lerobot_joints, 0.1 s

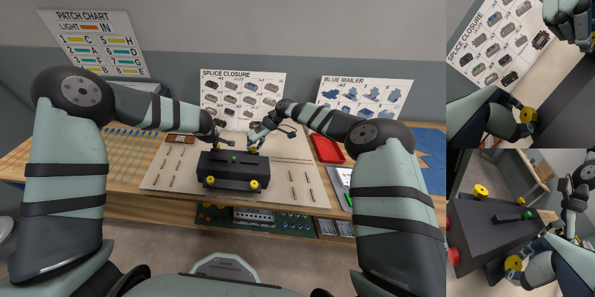R joints 114 11 26 60 -19 -68 -89, 564 -79 103, 0 0 -100, -35 94 0, 12, tips 13 22 104, 13 57 105, 6 37 53, -9 36 47. L joints 132 9 39 102 39 4 -2, 564 84 103, 0 0 -100, -100 1 0, 13, tips 12 -22 104, 13 -57 105, 6 -38 53, -9 -36 47. Torso joints 676. Base. Head 6 49. Camera 133 9 586, 65 7 -75, 10 -99 0
{"right_j1.pos": 114.4, "right_j2.pos": 10.8, "right_j3.pos": 26.2, "right_j4.pos": 59.6, "right_j5.pos": -18.9, "right_j6.pos": -67.5, "right_j7.pos": -88.8, "right_grip.pos": 15, "right_thumb_x.pos": 13.2, "right_thumb_y.pos": 22.4, "right_thumb_z.pos": 104.5, "right_index_x.pos": 12.8, "right_index_y.pos": 57.4, "right_index_z.pos": 105.4, "right_middle_x.pos": 5.8, "right_middle_y.pos": 37.5, "right_middle_z.pos": 53.1, "right_ring_x.pos": -8.6, "right_ring_y.pos": 35.8, "right_ring_z.pos": 46.7, "left_j1.pos": 131.9, "left_j2.pos": 8.7, "left_j3.pos": 38.9, "left_j4.pos": 101.7, "left_j5.pos": 39.0, "left_j6.pos": 4.3, "left_j7.pos": -1.7, "left_grip.pos": 16, "left_thumb_x.pos": 11.9, "left_thumb_y.pos": -22.2, "left_thumb_z.pos": 104.2, "left_index_x.pos": 12.8, "left_index_y.pos": -57.4, "left_index_z.pos": 105.1, "left_middle_x.pos": 5.7, "left_middle_y.pos": -37.5, "left_middle_z.pos": 53.0, "left_ring_x.pos": -8.7, "left_ring_y.pos": -35.7, "left_ring_z.pos": 47.0, "t1.pos": 675.6, "forward.pos": 0.0, "left.pos": 0.0, "turn_left.pos": 0.0, "pan.pos": 5.9, "tilt.pos": 48.8}

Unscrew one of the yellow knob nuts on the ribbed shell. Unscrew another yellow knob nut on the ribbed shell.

{"right_j1.pos": 104.4, "right_j2.pos": 4.7, "right_j3.pos": 30.1, "right_j4.pos": 38.3, "right_j5.pos": -23.8, "right_j6.pos": -90.7, "right_j7.pos": -99.7, "right_grip.pos": 0, "right_thumb_x.pos": 12.6, "right_thumb_y.pos": 36.6, "right_thumb_z.pos": 100.5, "right_index_x.pos": 14.5, "right_index_y.pos": 42.4, "right_index_z.pos": 101.0, "right_middle_x.pos": 5.8, "right_middle_y.pos": 37.6, "right_middle_z.pos": 53.1, "right_ring_x.pos": -8.5, "right_ring_y.pos": 35.7, "right_ring_z.pos": 46.7, "left_j1.pos": 129.8, "left_j2.pos": -1.1, "left_j3.pos": 41.9, "left_j4.pos": 94.7, "left_j5.pos": 55.1, "left_j6.pos": -2.1, "left_j7.pos": 22.7, "left_grip.pos": 0, "left_thumb_x.pos": 14.5, "left_thumb_y.pos": -36.6, "left_thumb_z.pos": 100.2, "left_index_x.pos": 14.4, "left_index_y.pos": -44.3, "left_index_z.pos": 101.5, "left_middle_x.pos": 5.8, "left_middle_y.pos": -37.1, "left_middle_z.pos": 53.3, "left_ring_x.pos": -8.6, "left_ring_y.pos": -35.4, "left_ring_z.pos": 47.7, "t1.pos": 675.9, "forward.pos": 0.1, "left.pos": 0.0, "turn_left.pos": 0.0, "pan.pos": 5.9, "tilt.pos": 48.8}
